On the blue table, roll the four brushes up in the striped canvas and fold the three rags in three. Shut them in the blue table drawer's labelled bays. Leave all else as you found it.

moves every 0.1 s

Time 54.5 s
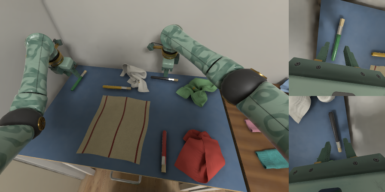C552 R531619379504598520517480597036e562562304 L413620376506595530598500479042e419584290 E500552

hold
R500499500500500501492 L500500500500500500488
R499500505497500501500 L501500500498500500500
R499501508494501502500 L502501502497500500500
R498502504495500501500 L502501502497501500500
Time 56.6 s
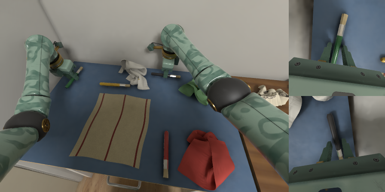C552 R531620376502599513518487598028e554567301 L413621372506596527598499479030e423586289 E500552

Re498501498
hold
hold
hold
L500501499
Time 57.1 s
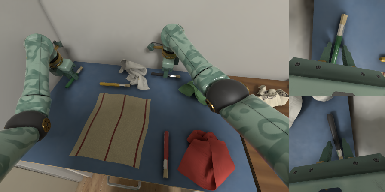C552 R531619376502599513518486597028e553567300 L413620372506596527598499479030e423586289 E500552

R500499499 L500501499
L500502500
hold
L500501499
L500501499
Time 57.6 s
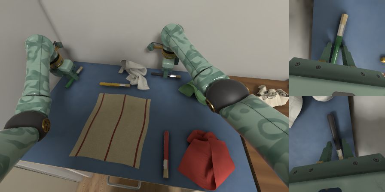C552 R531619376502599513518487598028e553567300 L413621372506596527598499479030e423586289 E500552

L500502499
L500503499
L500500500
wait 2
L500500499
hold
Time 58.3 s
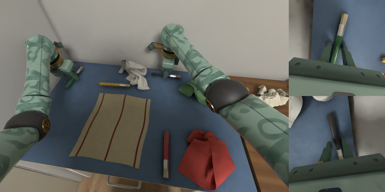C552 R531619376502599513518487598028e553567301 L413621372506596527598500479030e423586289 E500552

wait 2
R500500499
R500501499
R500501500
R500501500
R500501500
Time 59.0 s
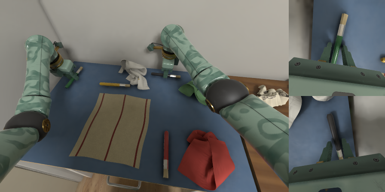C552 R531620376502599513518487598028e553567301 L413621372506596527598500479030e423586289 E500552

R500502499
R500501499
R500501499
R501501500
R501502500
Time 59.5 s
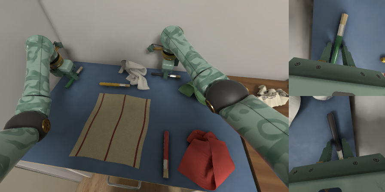C552 R531621376502599513517487598028e553568300 L413621372506596527598500479030e423586289 E500552

R500501500
R500501499
R500501499
R500502500
R500502500
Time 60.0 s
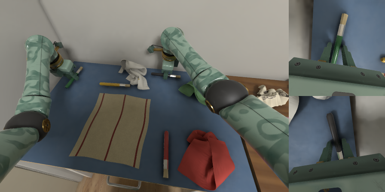C552 R531622376502599513518487598028e553568300 L413621372506596527598500479030e423586289 E500552

R500501499501500499500
hold
R500499500500500500500
hold
hold
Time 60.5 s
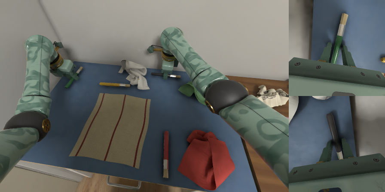C552 R531622376502599514517486597028e553568300 L413621372506596527598500479030e423586289 E500552

hold
R500499499
hold
R500500499500500500497 L500499500500500500497
hold
R500499499500499500497 L500499499500500500497
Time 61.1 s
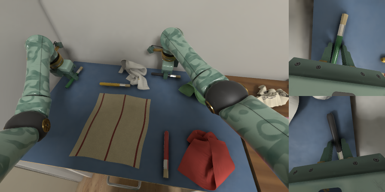C552 R531622376503599514517486597025e553568300 L413621372506596527598500478027e423586289 E500552

L500498499500500501497
R501499499500500500497 L500498500500500501497
L500499500501500500497
R500499500500500500497 L500500499501500500497
L500499499500500500497
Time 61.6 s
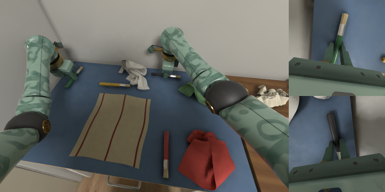C552 R531622376502599514517486598017e553568300 L413621372505596527598501479018e423586288 E500552

R500499499500500500497 L500499500500500500497
L500499500500500500497
R500500500500500500497 L500499499500500500497
L500499499500500500497
R500499499500500500497
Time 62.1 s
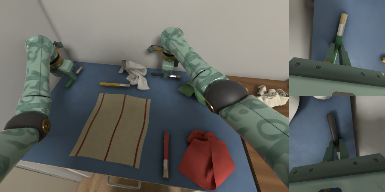C552 R531622376502599514517486598015e553568300 L413621372506596527598500479015e423586289 E500552

L500500500500500500497
hold
hold
R500500500 L500499500500500500497
hold
R500495499 L501495499
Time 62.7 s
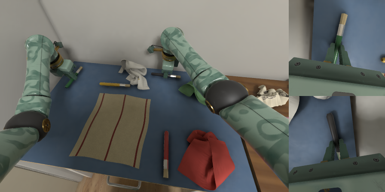C552 R531622376502599513517486598014e553568300 L413620372506596527598500479015e423586289 E500552

R499488498 L502488498
R499480495 L504480496
R499475491 L506475493500502499500
R498475485499500500500 L509474488500507500500
R496477480498500500500 L513477484500513500500
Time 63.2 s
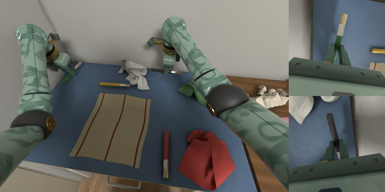C552 R530611371502599513517487598014e554571299 L417609369508596527596500472014e426586289 E500552

R496482479497500500500 L514482483500514500500
R497487483 L511488486500512500500
R498493489 L507493491500507500500
L503497496499503500500
hold
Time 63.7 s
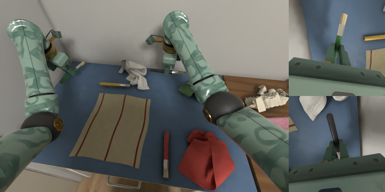C552 R529606365502599511517489598014e553575297 L421605364512596525591500458014e431588289 E500552

hold
R500499499
hold
R500499499 L500498500
R500494499e500494499 L501493499e502494499
R500485499e499484497 L501486499501500500500e503485498
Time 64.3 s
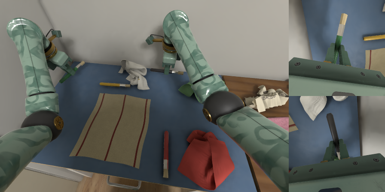C552 R529606366502599511517489598014e553576297 L421604364512596525591500458014e432588290 E500552

R500477498e498474496 L500478499e502476497
R500473498e497470496 L500473498e503471498
R500473499e496470496 L500473499e503471498
R500477500e497472496 L500477499e501473497
R500479500e498473496 L500479499e499475496
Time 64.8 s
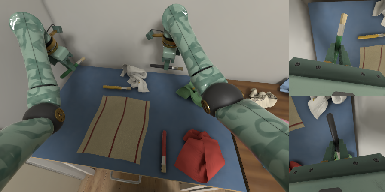C552 R529604371502599510517489598014e551571301 L421602369512596526591500458014e433584294 E500552

R500480499501500500500e498473496 L500480499e499475496
R500479499e498472495 L500480499e499474496
R500479499e498470496 L500479499e499473496
R500478500e497468496 L500479500e499473497
R500480500e496469496 L500480500e500473497
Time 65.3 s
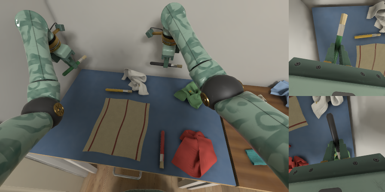C552 R529604375502599511517489598014e550566303 L421603374512596526591500458014e433581297 E500552

R500485500e495470496 L500484499e499475496
R500491499499500500500e496478497 L501491499e500482497
R500497499e497490499 L500498500500500500500e501492499
Re498500500
hold
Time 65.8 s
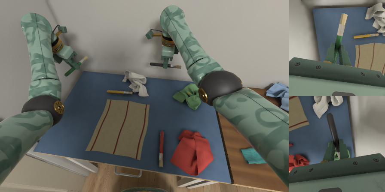C552 R529607378502599510517490598014e548563304 L421606376512596525591500458014e433580298 E500552

R500498500
L500497498500500500500
hold
Re508498502 L500499500
Re514496503
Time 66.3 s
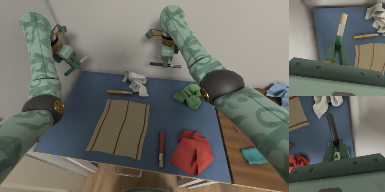C552 R529607378502599510517489598014e549563304 L421605376512596525591500458014e433580298 E500552

Re515493503
R501499499e513493503
R501499499e512492503
Re512491503
Re511490504
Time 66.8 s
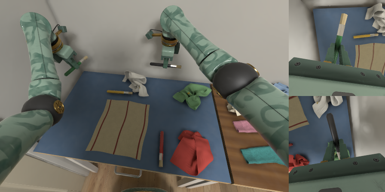C552 R529607378502599511517489598014e556559306 L421605376512596525591500458014e433580298 E500552

R500500497500501500500e511493503 L502500498500501500500
R499502491500504501500e513503501 L506502495500504500500
R498505484499508501500e516512496 L510505492500507500500
R497509475499513501500 L516509488500511500500
R495511470499516501500 L519511485500514500500
